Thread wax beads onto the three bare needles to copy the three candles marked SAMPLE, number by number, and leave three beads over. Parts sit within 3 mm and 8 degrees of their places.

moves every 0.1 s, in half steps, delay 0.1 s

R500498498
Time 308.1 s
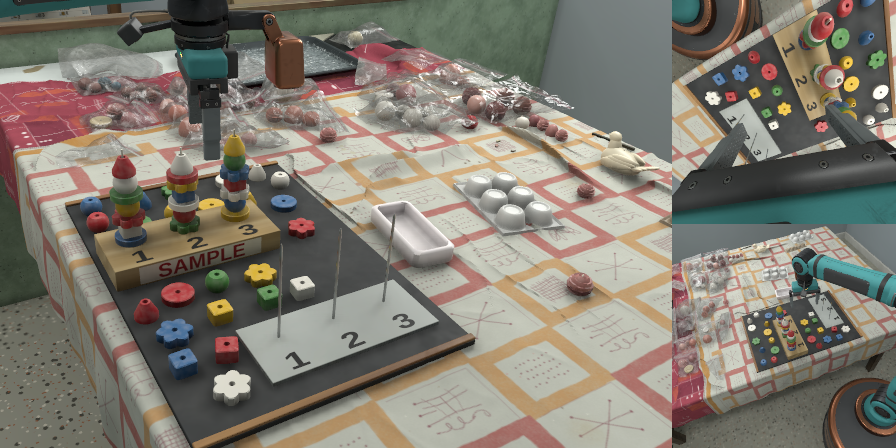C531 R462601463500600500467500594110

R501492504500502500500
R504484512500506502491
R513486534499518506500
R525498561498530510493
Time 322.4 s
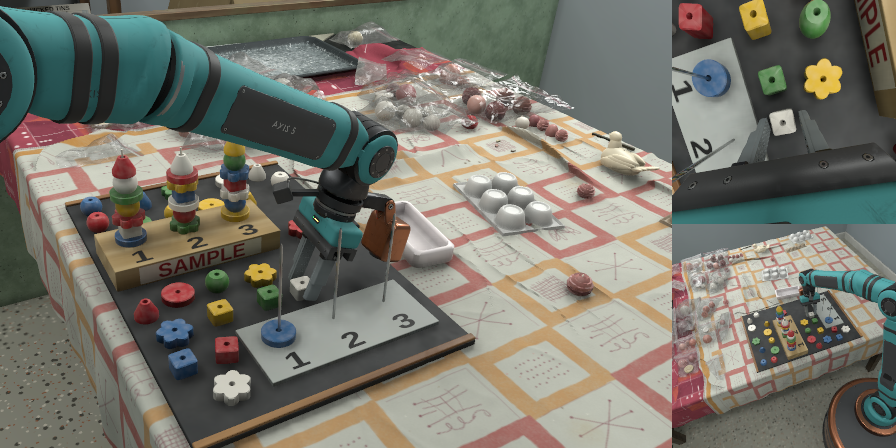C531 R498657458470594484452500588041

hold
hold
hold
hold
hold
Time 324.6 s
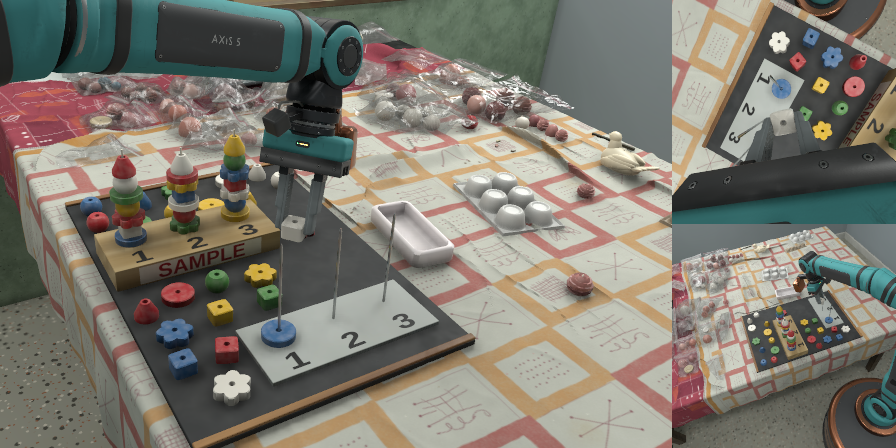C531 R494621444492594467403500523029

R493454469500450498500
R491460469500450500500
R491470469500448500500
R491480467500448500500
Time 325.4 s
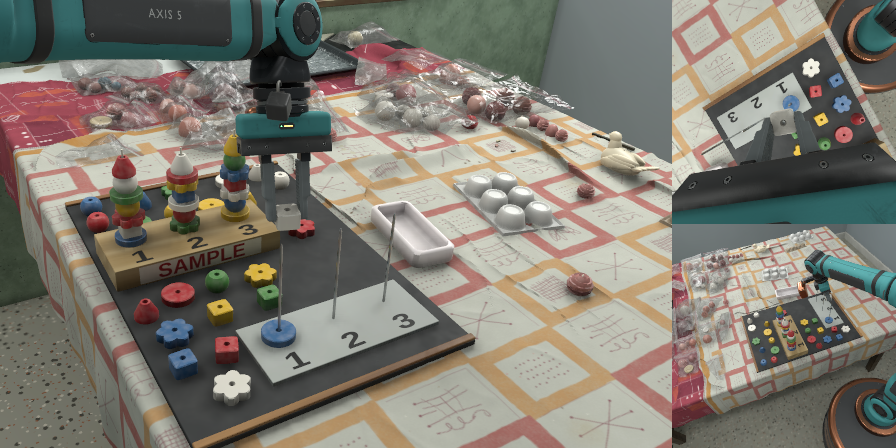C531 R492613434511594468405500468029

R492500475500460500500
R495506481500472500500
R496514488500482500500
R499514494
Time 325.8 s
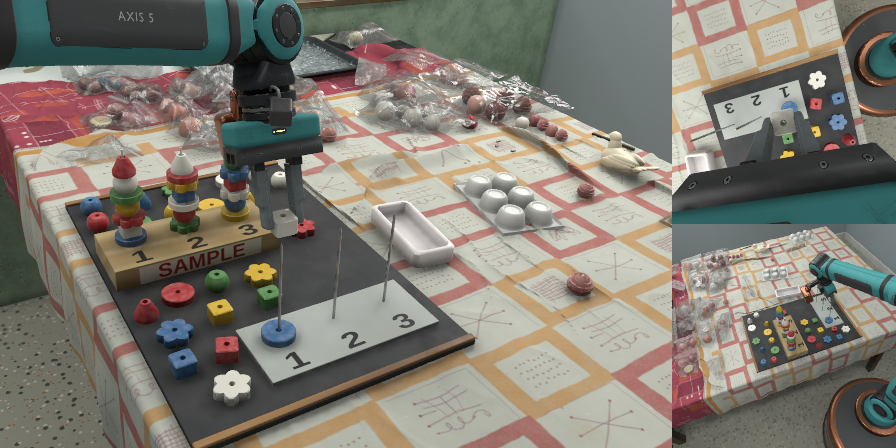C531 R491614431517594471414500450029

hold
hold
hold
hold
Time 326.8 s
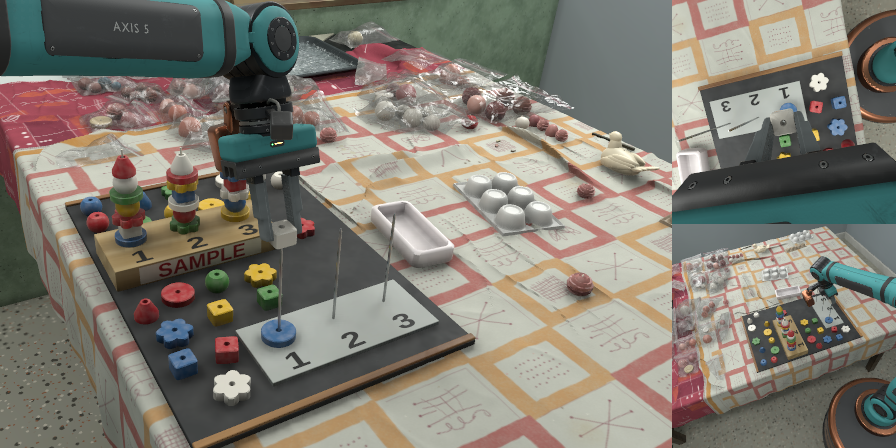C531 R491618430518594471415500447029

R498568498
R498594498
R498614498
R500620498
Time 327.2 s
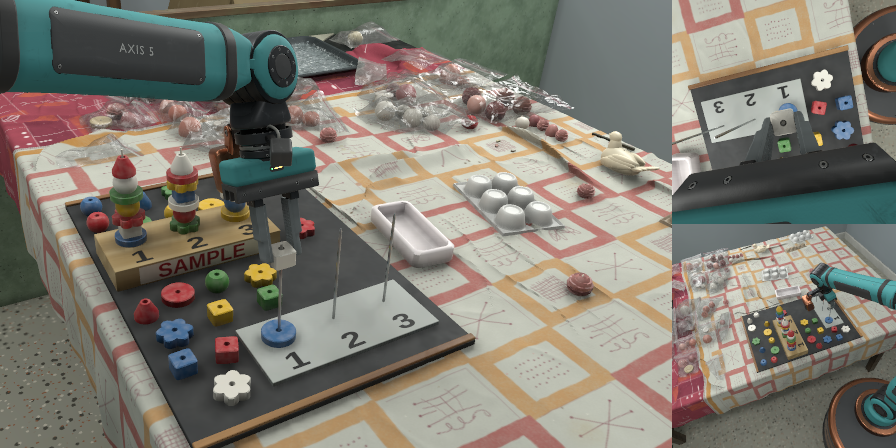C531 R491629431518594471415500447029

R500614498
R498602498
R498580498
R498556498502500500510
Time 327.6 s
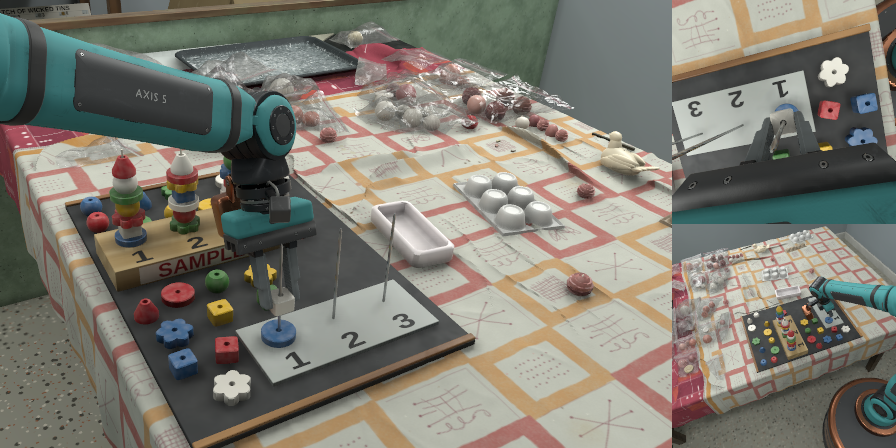C531 R491647431518594471415500447029

R498530498
hold
hold
hold
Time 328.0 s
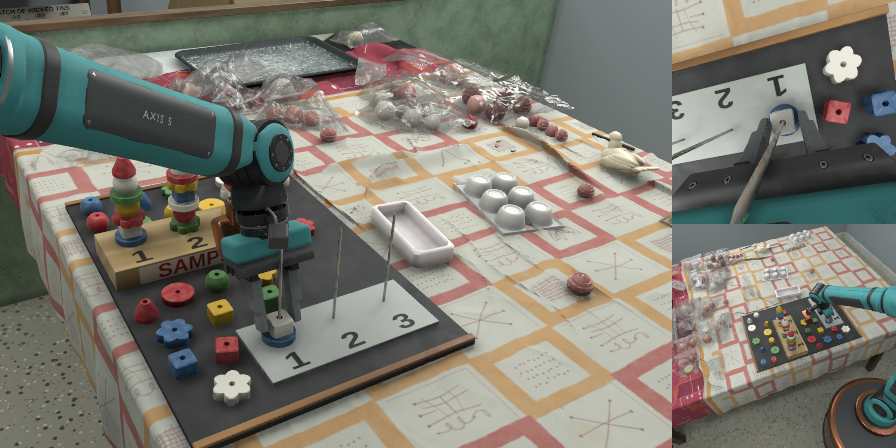C531 R491652431518594471415500447039

hold
R500476498
R500452498
R500412500
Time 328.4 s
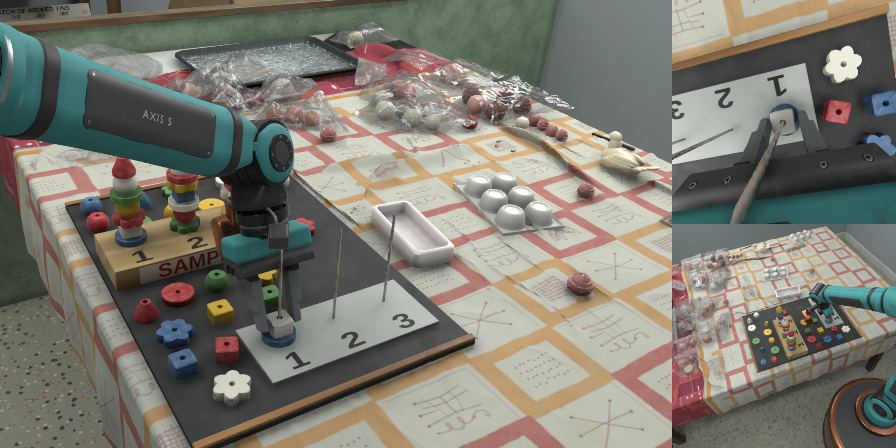C531 R491650431518594471415500447039

R499380504
R499356510500502500500
R499350522500504500503
R501366548498510500500
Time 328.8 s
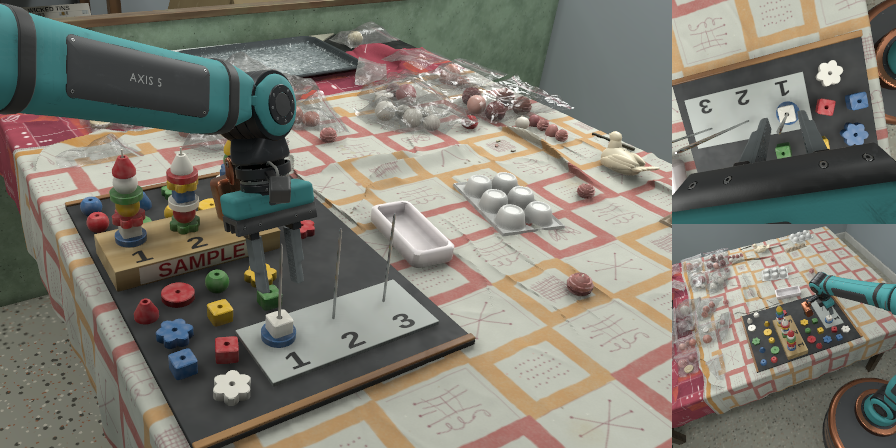C531 R491631432518594472415501448042

R504390578498516500500
R507426612498522500500
R508456634500526500504
R508484646500528500500
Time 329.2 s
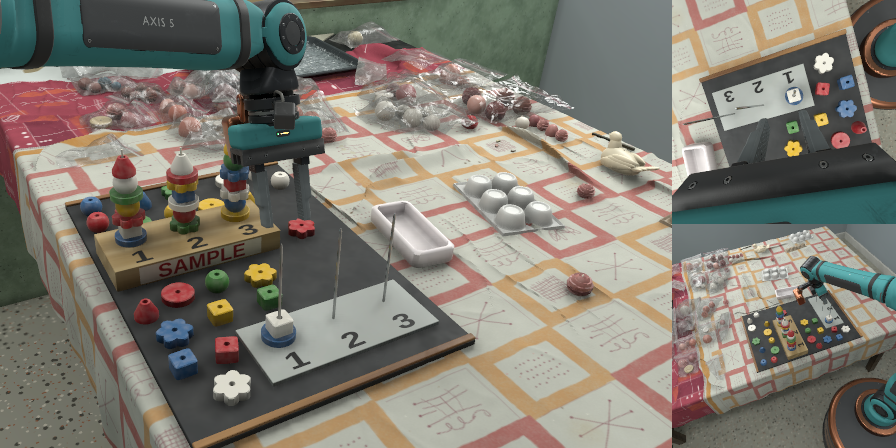C531 R492617447515594470410500456046

R506504651500528500500
R505532645500528500500
R506558639500526500504
R505580629500524500500
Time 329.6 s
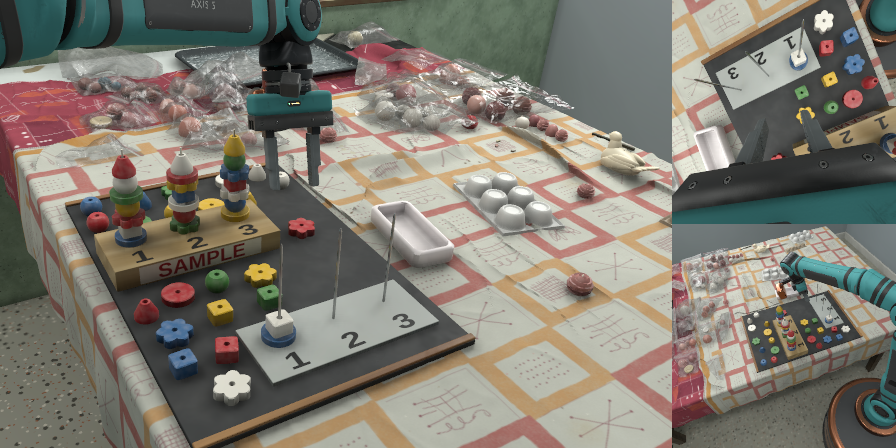C531 R494620470510594467404500471050

R506592622500522500500
R506598620502522500500
R505598618502522500503
R504592609502520500500
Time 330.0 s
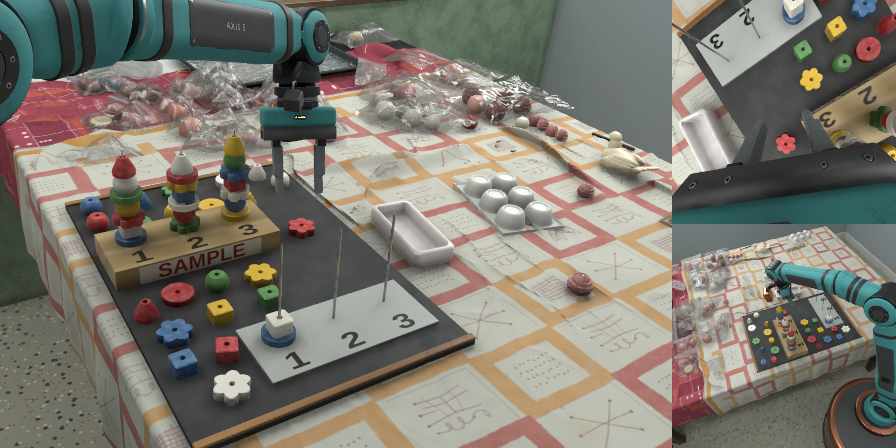C531 R495634489506594466402500482053

R504582594502518500500
R502566566502512500500
R500550538500508500500
R500528516
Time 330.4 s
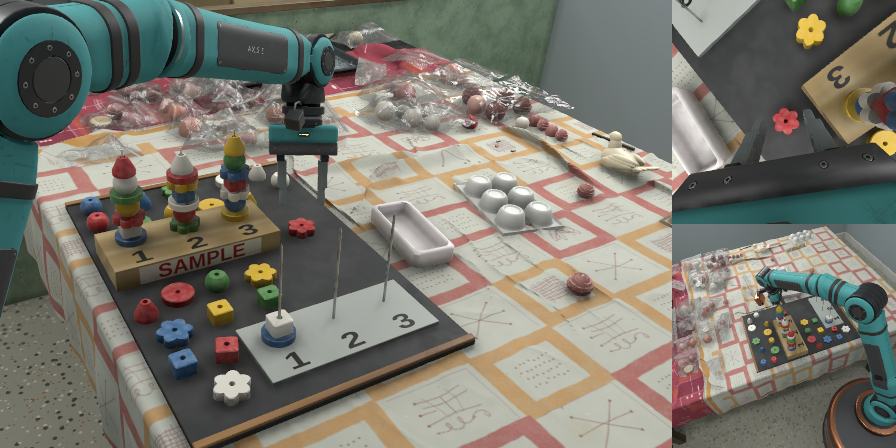C531 R495646502503594466400500490053

hold
hold
hold
hold
R500512498
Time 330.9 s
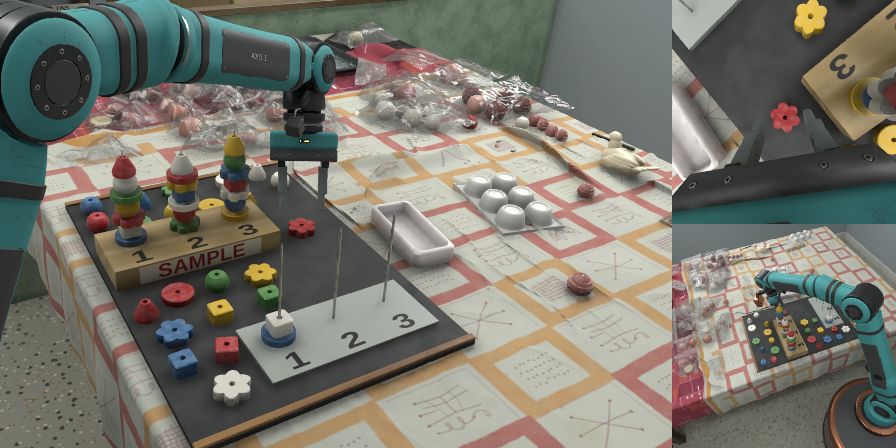C531 R495648502503594466400500491053

R500526498
R500542498
R500548500
R500544498
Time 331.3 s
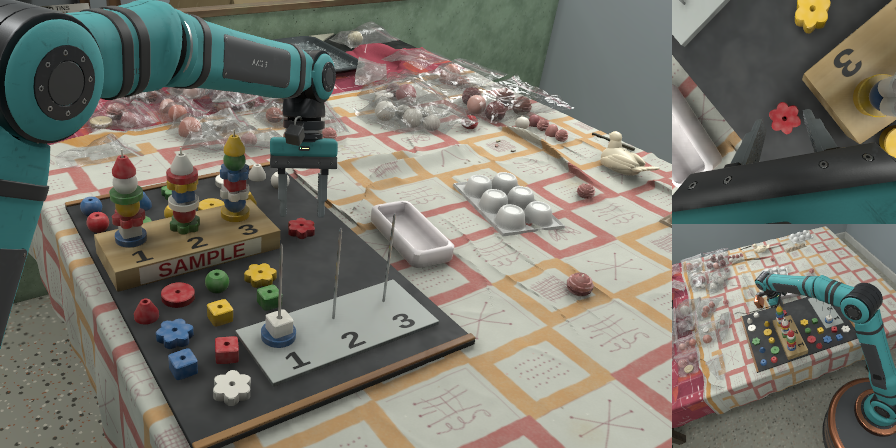C531 R496654502503594466400500491053

R498534498
hold
hold
R500500498
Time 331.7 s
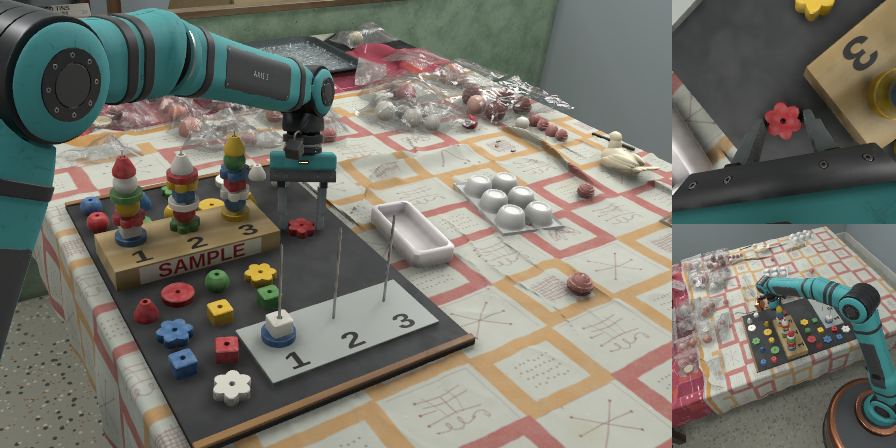C531 R495658502503594466400500491053

R500498498502500500481
hold
hold
hold
hold
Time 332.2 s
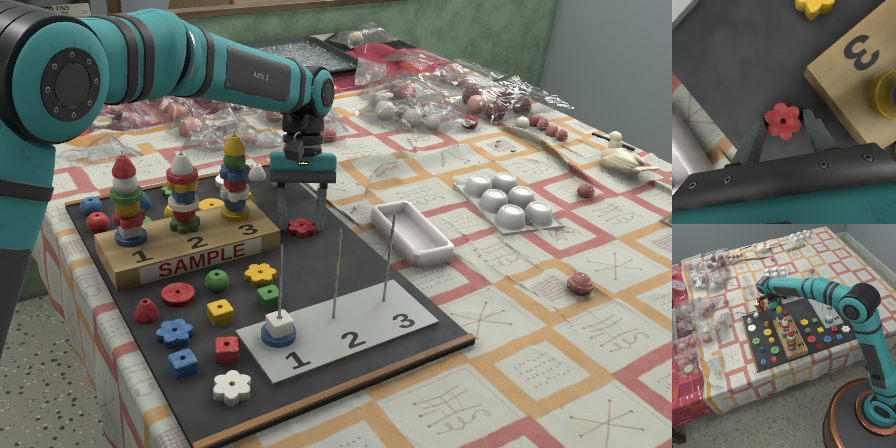C531 R496658502503594466400500491053

hold
hold
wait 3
R499476496
R498454488
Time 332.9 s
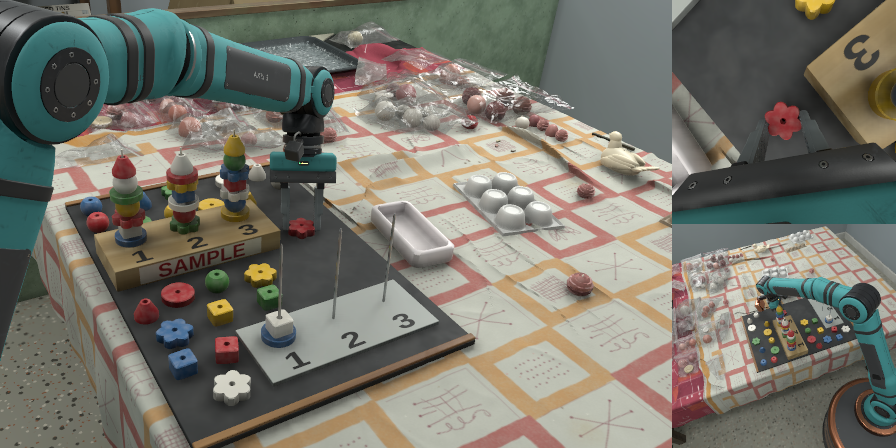C531 R496658502503594466400500491042

R496428458
R495414424
R492410394500502500500
R492412376
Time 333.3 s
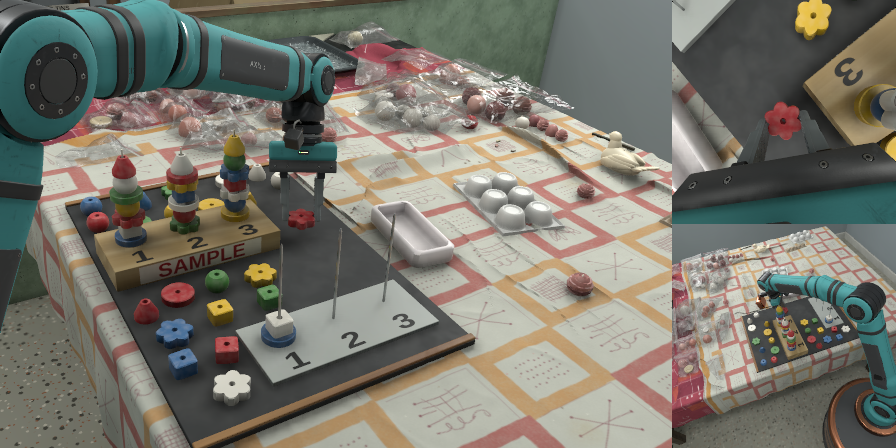C531 R495648496503594467400500491042

R491416370498504500500
R492418366
R490418364498504500500
R490418362
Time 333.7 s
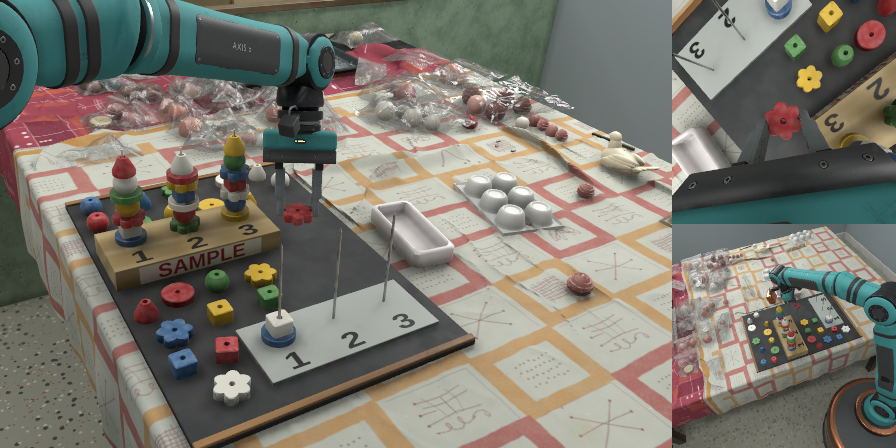C531 R494636476502594466400500493042

R490420362500504500500
R490420362
R492422362
R492426364498502500500
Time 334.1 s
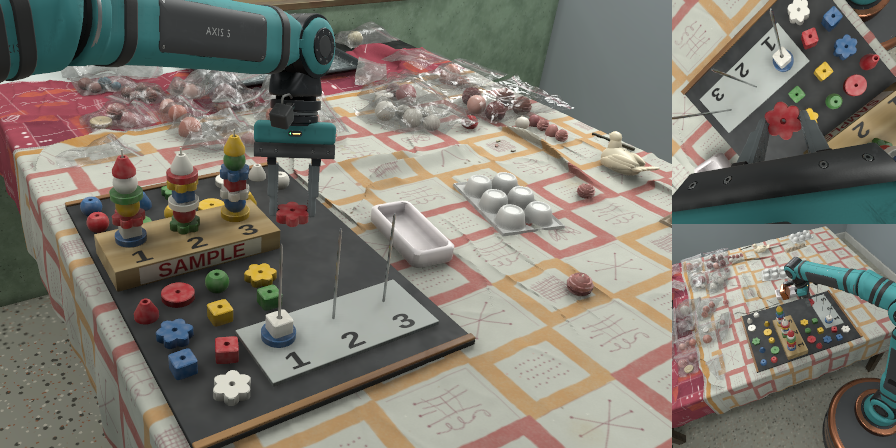C531 R493624455502594467400500495042

R491442370498504500500
R491460382
R493484412
R496502444
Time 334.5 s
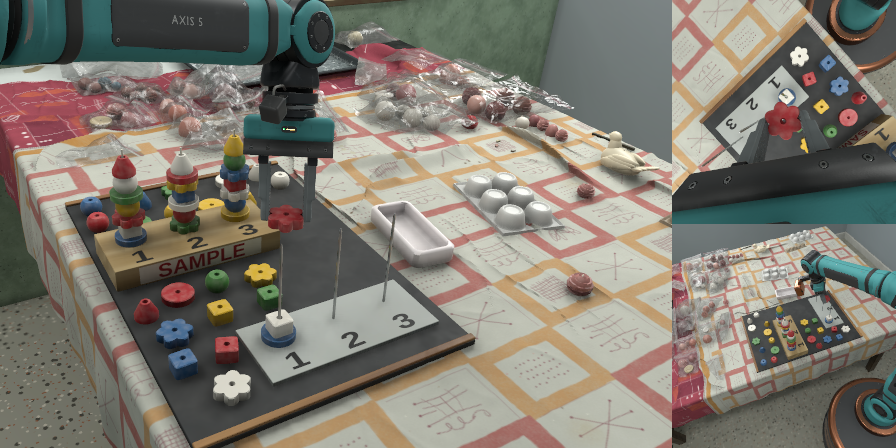C531 R491615436501594466400500496042

R498508472
hold
hold
hold
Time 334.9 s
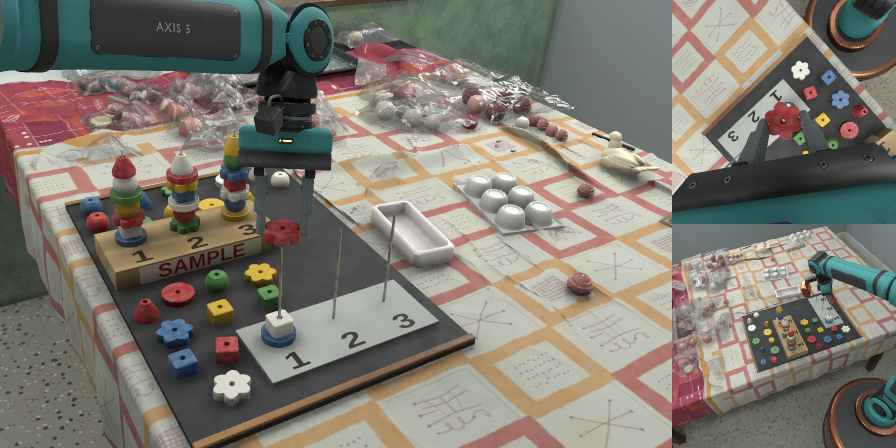C531 R491616431501594466400500496042

hold
R497502496
R497504496
R497512496
R498522498
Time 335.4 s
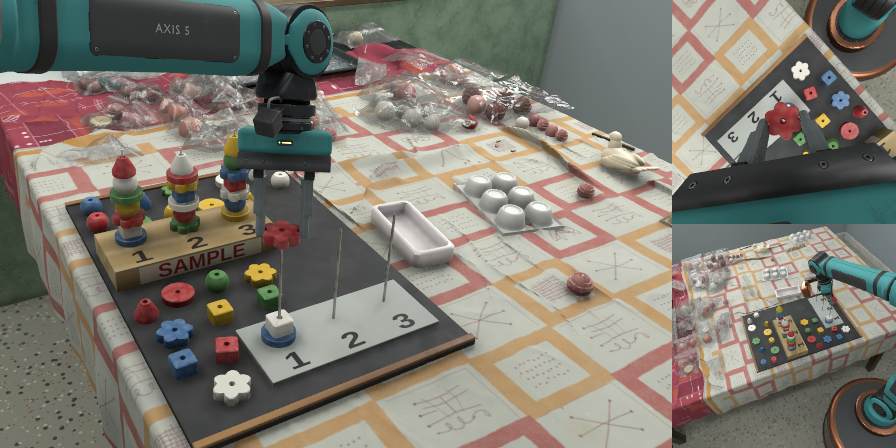C531 R491617431501594466400500496042

R500540498
R500558498
R500586498
R498608498
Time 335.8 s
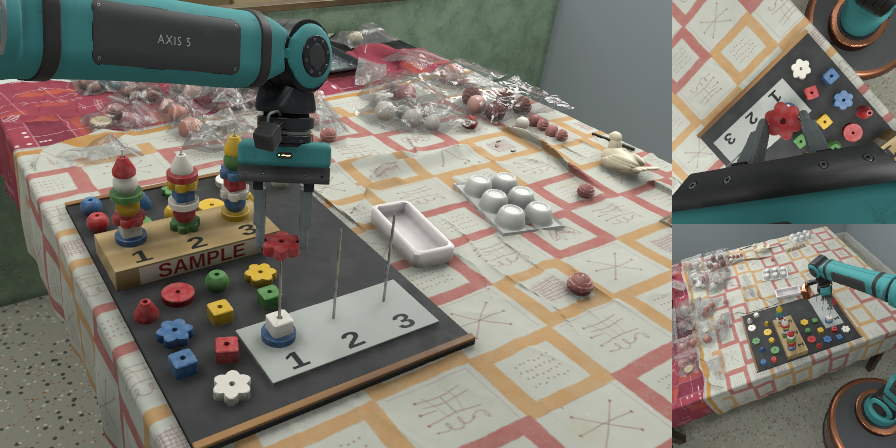C531 R491624431501594466400500496042

R498618498
R498612498
R498588498502500498500
R497562496502500498510
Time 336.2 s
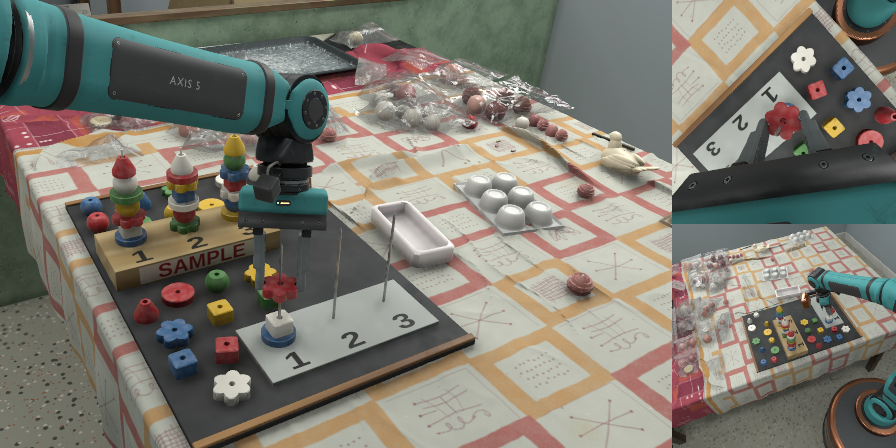C531 R491641431501594465400500496042

R500536498
R500516498502500500500
hold
hold
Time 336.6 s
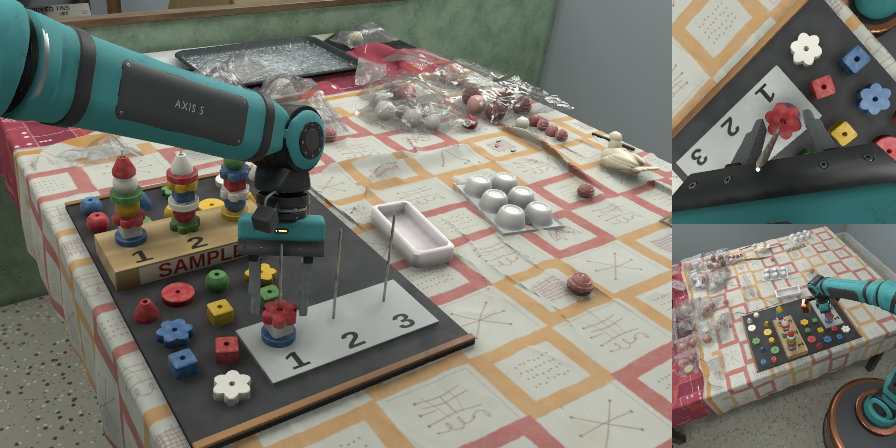C531 R491648431502594466400500496052

hold
R500478498
R498452498
R494412503
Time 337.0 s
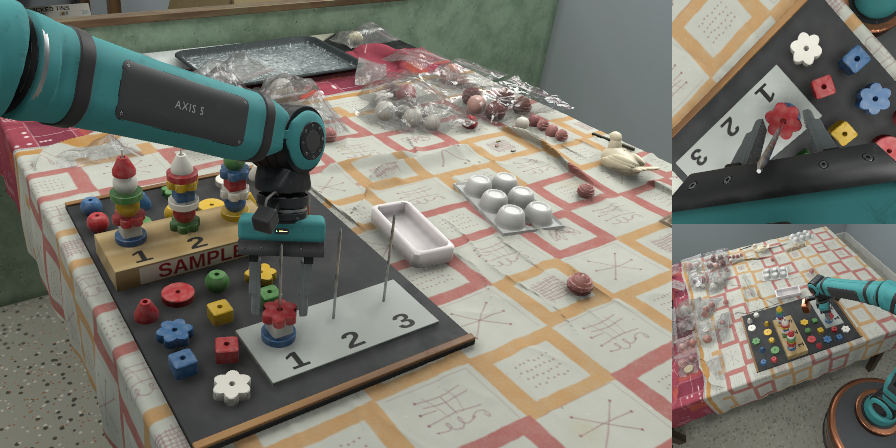C531 R491646431501594466400500496052

R489380510
R483360521
R473356534
R454378561
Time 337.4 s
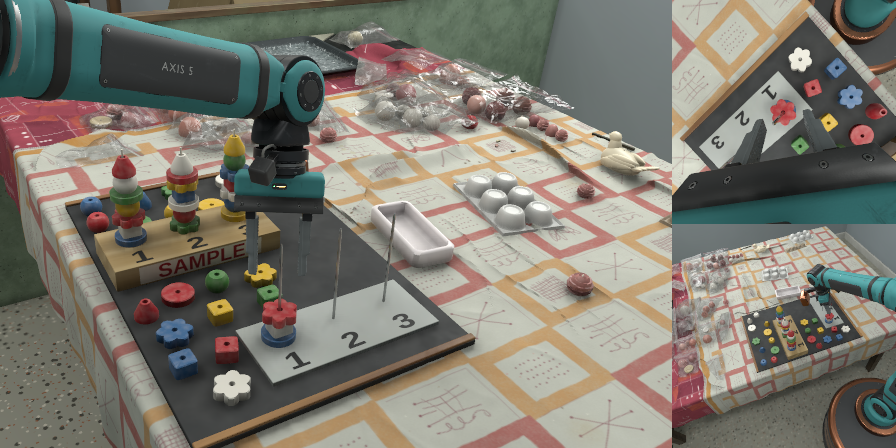C531 R489627434502594466400500496052

R436408588500502500500
R423436608
R415454620498504500497
R411464624
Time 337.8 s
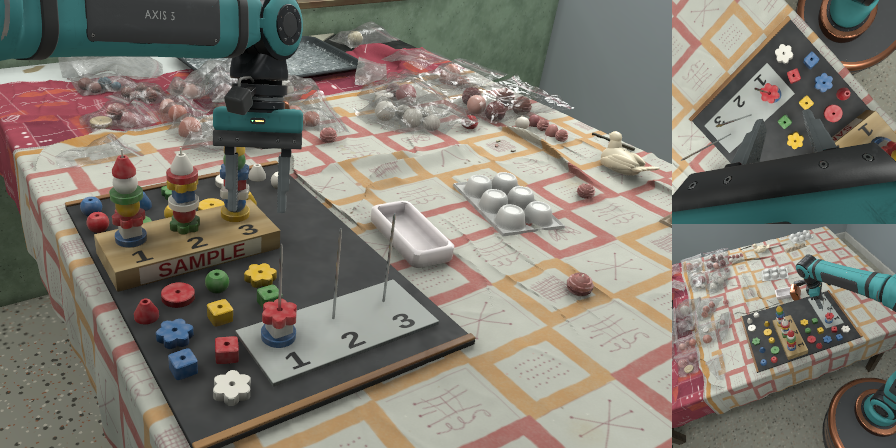C531 R479614449502594466400501497052

R409468625
R408470627500502502500
R408472627502502502500
R406480627
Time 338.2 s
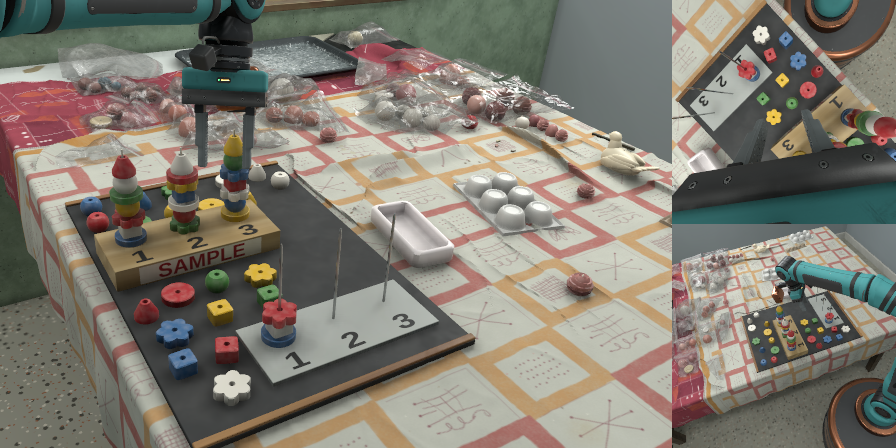C531 R465609468501594466400501498049

R408492627502504502500
R409518623500504502497
R414546618
R426578602
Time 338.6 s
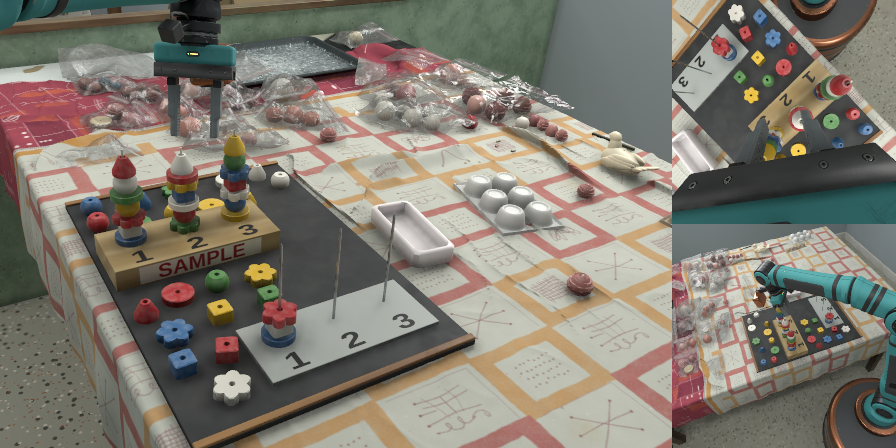C531 R452611488500594466400500500046

R438606586
R449626568
R458638555
R464634546502502500500
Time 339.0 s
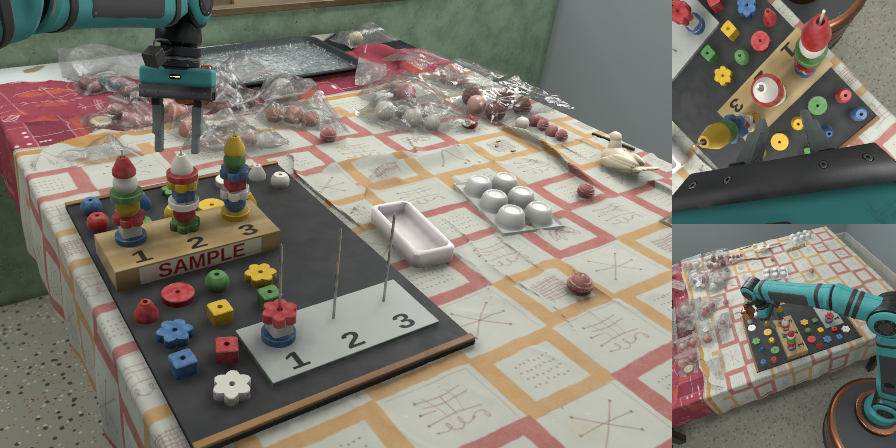C531 R443628500500594465400500500046

R471624537
R479598525
R488572516
R493542507
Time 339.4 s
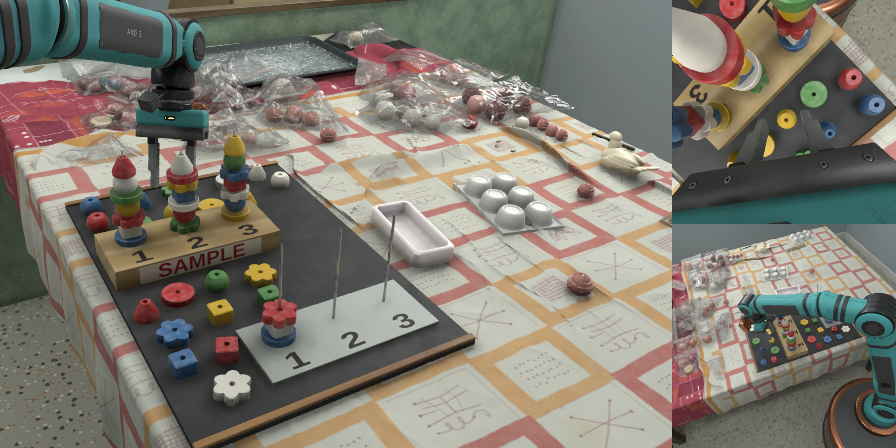C531 R440645505500594466400500501046

hold
hold
hold
hold
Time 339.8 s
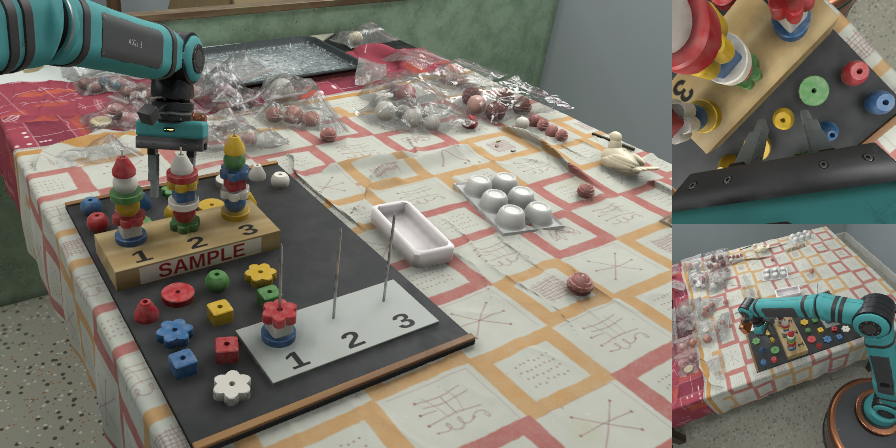C531 R439648506500594466400500501046

R502510498
R504522499
R504538499
R502544500
R500540498
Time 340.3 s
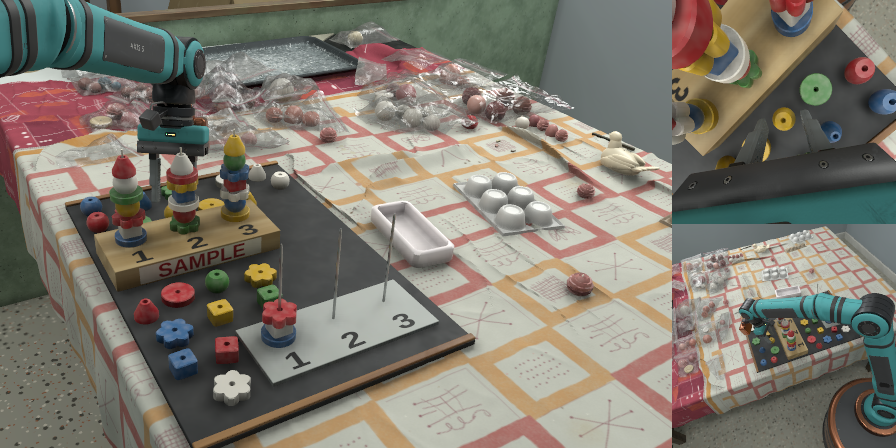C531 R440652506500594466400500501046

R500530498
hold
R500506498
hold
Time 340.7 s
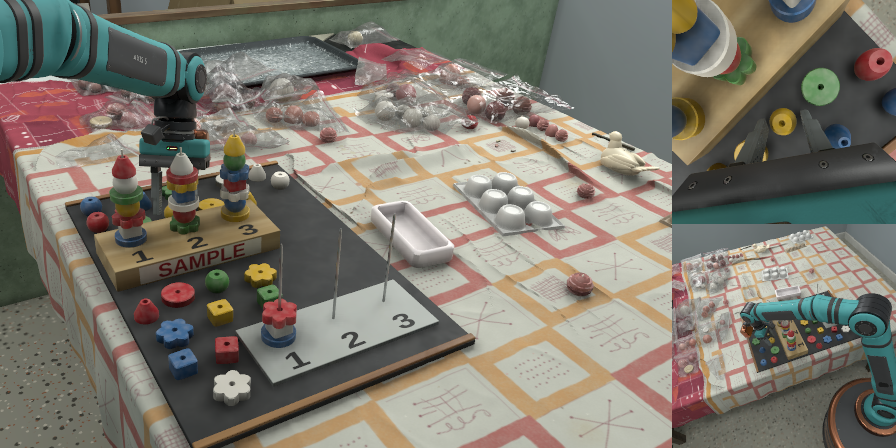C531 R440657506500594466400500501046

R498500498500500500480
hold
hold
hold
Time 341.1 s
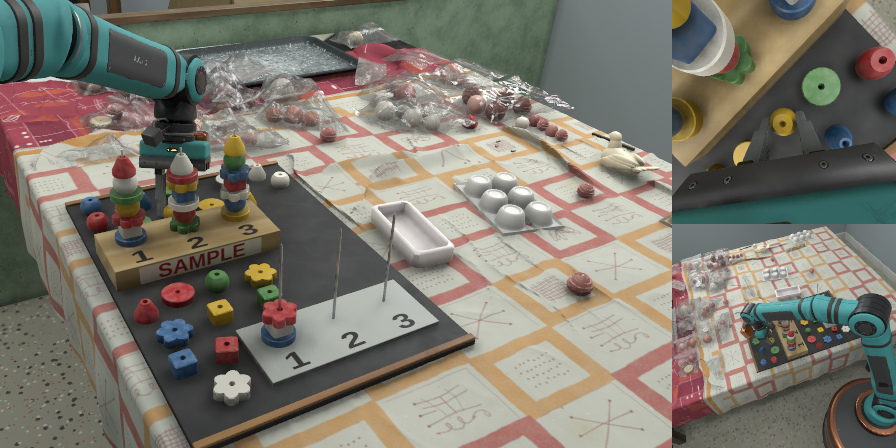C531 R440658506500594466400500501032

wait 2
R500478498
R499454496
R504416489
R510386482
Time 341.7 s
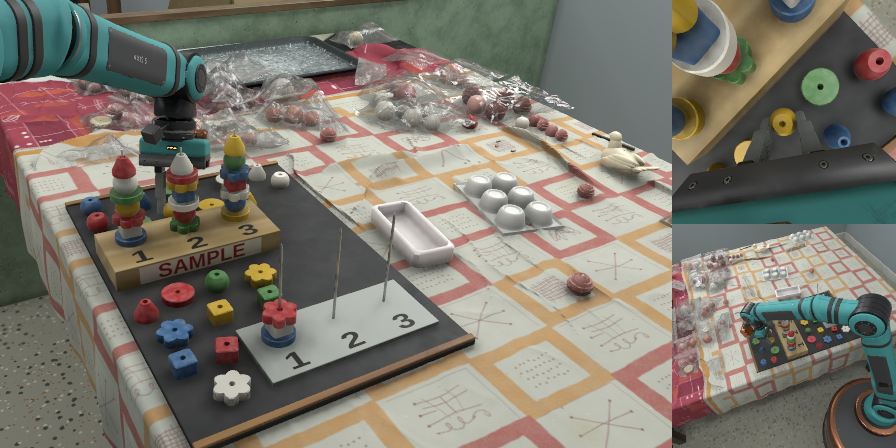C531 R440654506500594466400500501032

R515364476
R516356471
R518352469
R519352467
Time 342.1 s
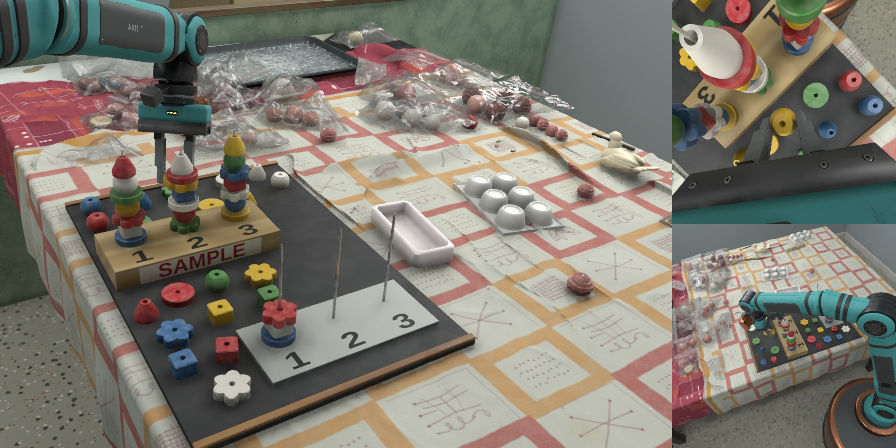C531 R442634503500594466400500501032

R524356460
R531366449
R546394427
R563426404
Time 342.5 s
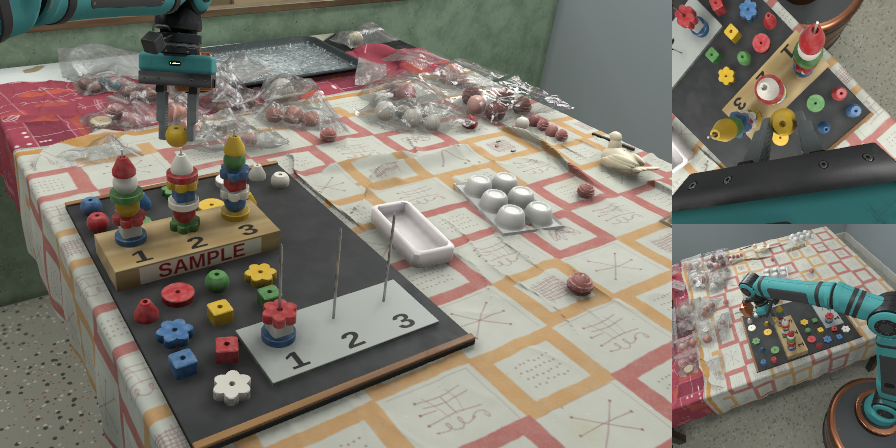C531 R446613497500594466400500501032

R574462388
R579486379
R581502377
R583510375
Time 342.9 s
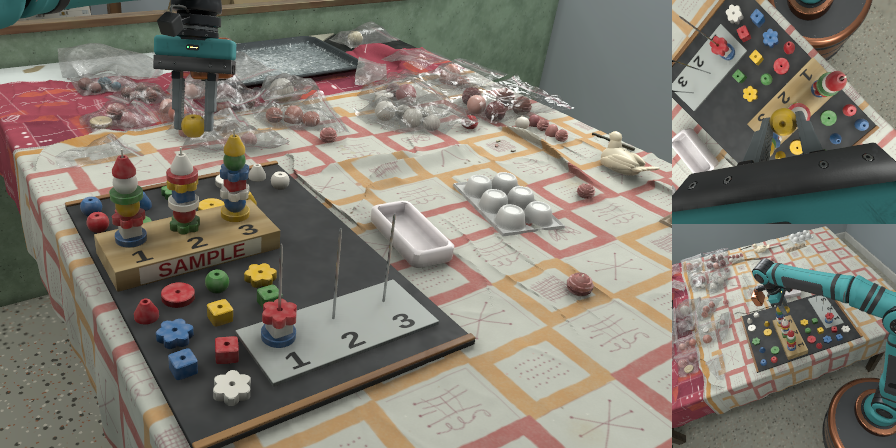C531 R458607480499594466400500501032

R583512375
R585514374
R582514373
R582516373
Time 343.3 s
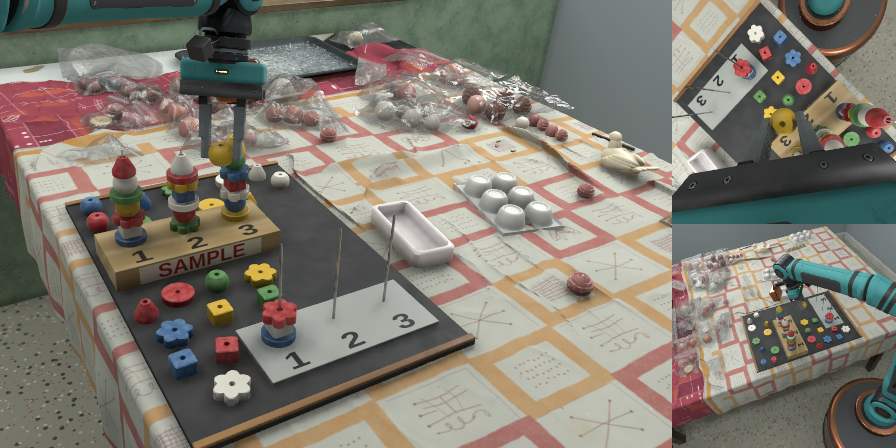C531 R471609461499594466400500501032

R583516375
R583516377
R576516386
R566514399
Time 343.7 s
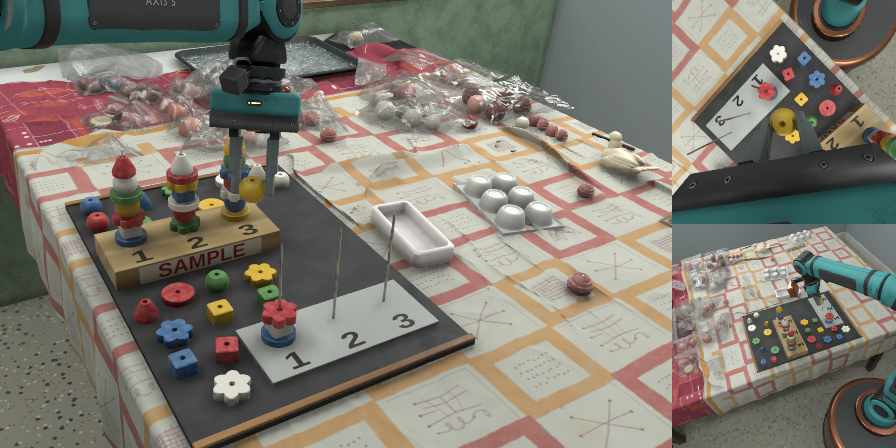C531 R483612442499594466400500501032

R546518428
R528520455
R513516480
R505508491
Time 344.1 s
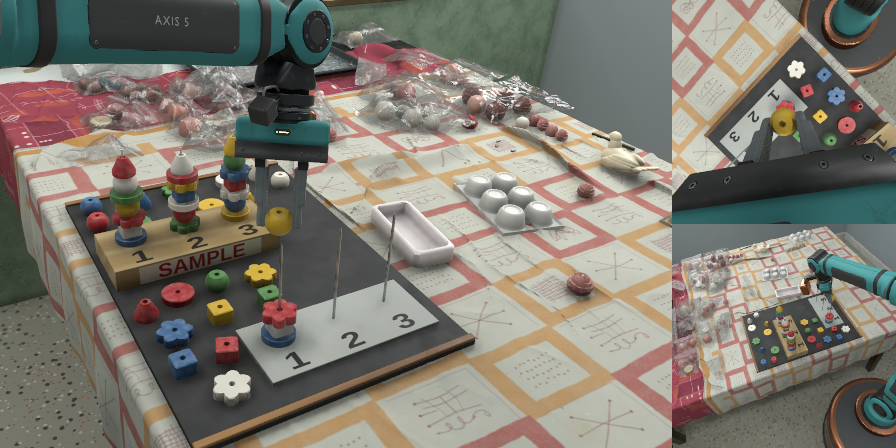C531 R491615431500594466400500501032

hold
hold
hold
R497502496
R499506496
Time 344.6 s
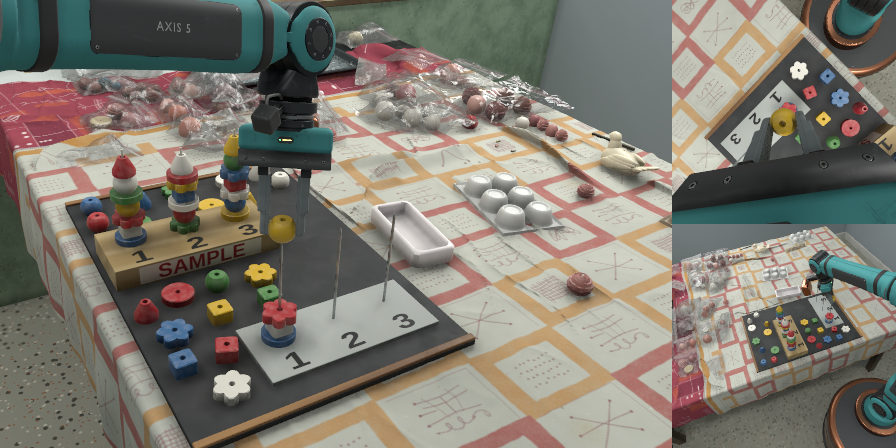C531 R491616431500594466400500501032

R499512496
R499520496
R498532498
R498546498
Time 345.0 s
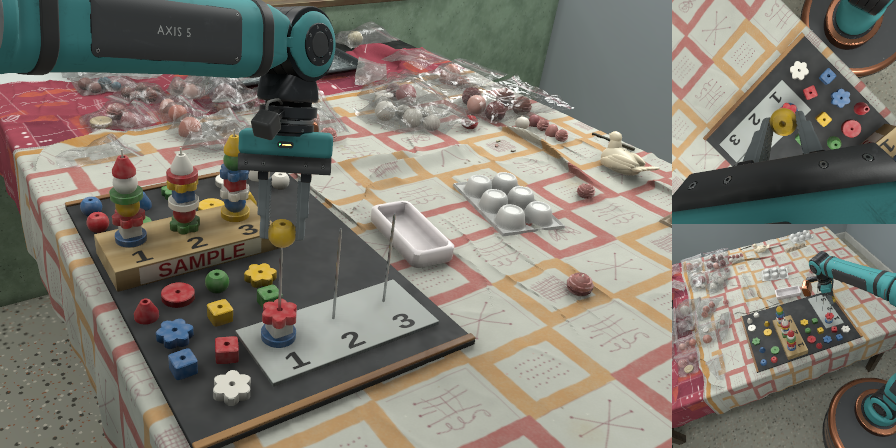C531 R491618430500594466400500501032

R498572500
R500596498
R500606498
R500602498
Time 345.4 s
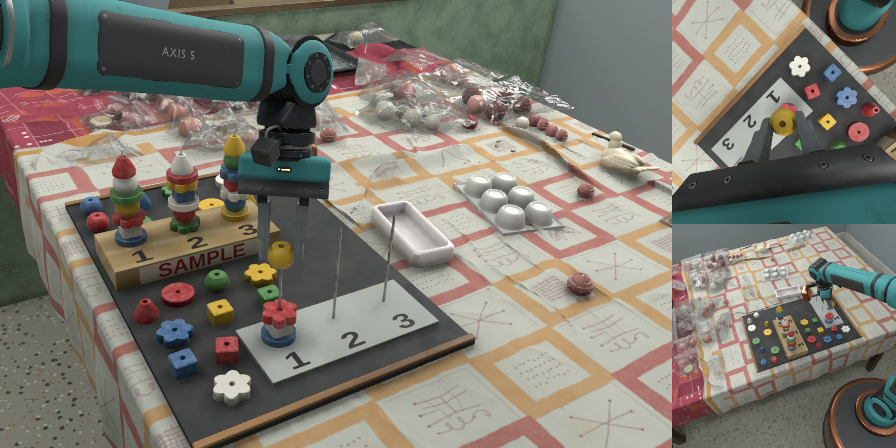C531 R491630431500594466400500501032

R498580498
R498556498502500500513
R498532498
hold
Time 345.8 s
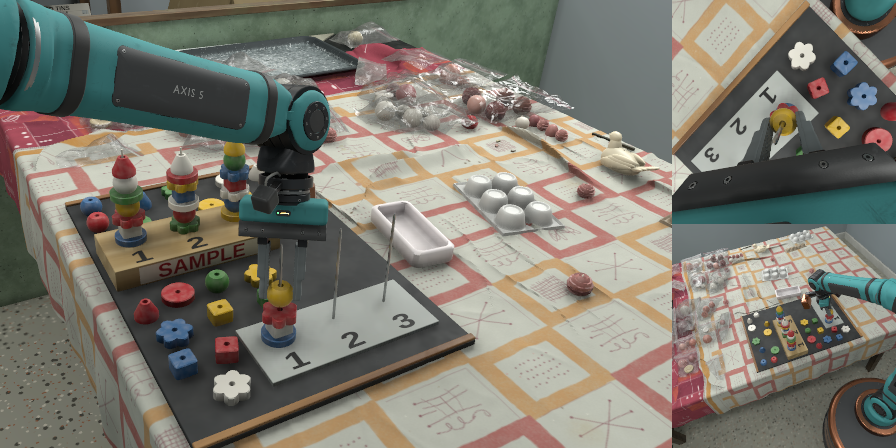C531 R491642431500594466400500501045

hold
hold
hold
R499476496
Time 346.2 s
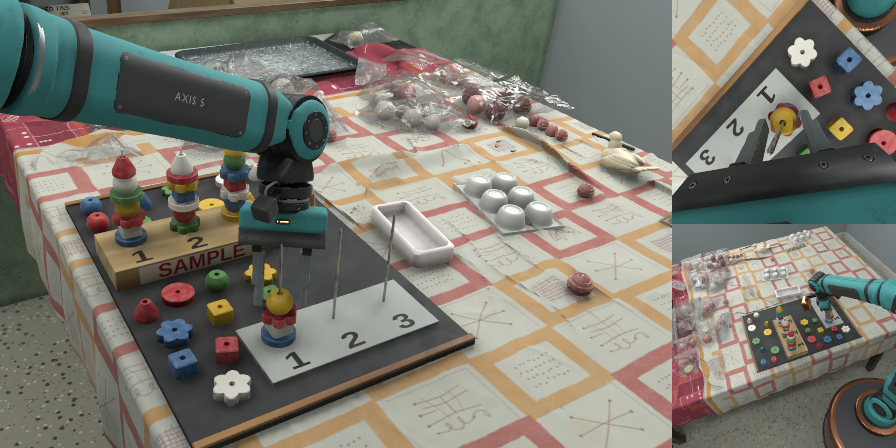C531 R491644431500594466400500501045

R498452498
R494412501
R487382510
R473366524504502499500
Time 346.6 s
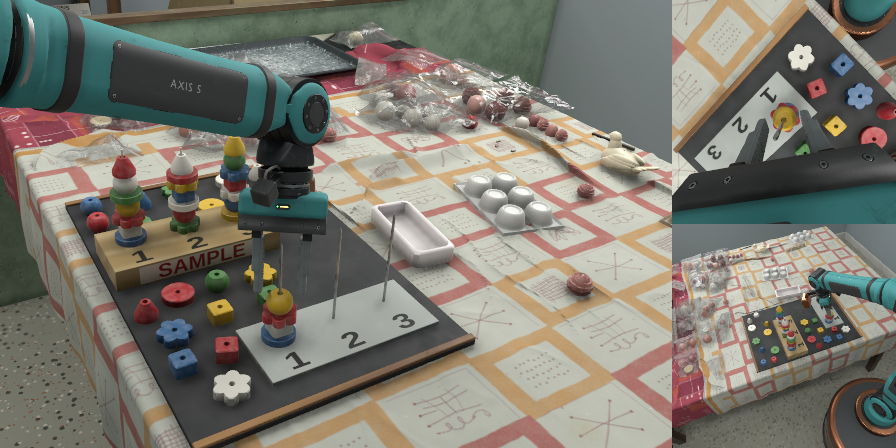C531 R491634431500594466400500501045

R456368541506506499503
R433398565510508501500
R412430588514510500500
R398456602516512500500
